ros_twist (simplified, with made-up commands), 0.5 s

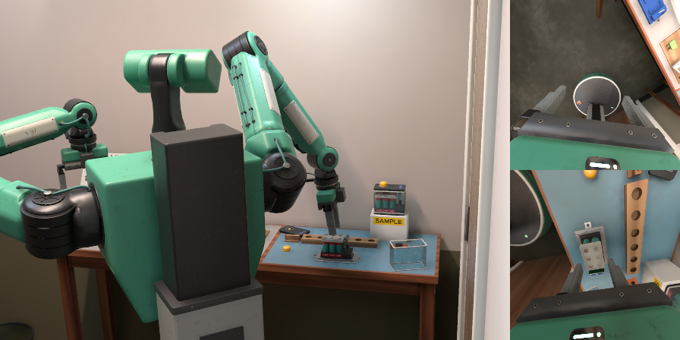R 341 -550 94, -9 -11 -99, 75 -66 1, 48. L 463 108 280, 0 0 -100, 0 -100 0, 110. Camera -1248 378 806, 88 -38 -28, -41 -91 -5

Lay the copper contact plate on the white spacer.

right_twist: {linear: {x: -0.026, y: -0.141, z: 0.072}, angular: {x: -0.01, y: -0.16, z: -0.58}}
right_gripper: {position: 0.030}
left_twist: {linear: {x: 0.000, y: -0.001, z: 0.000}, angular: {x: 0.00, y: 0.00, z: 0.00}}
left_gripper: {position: 0.110}
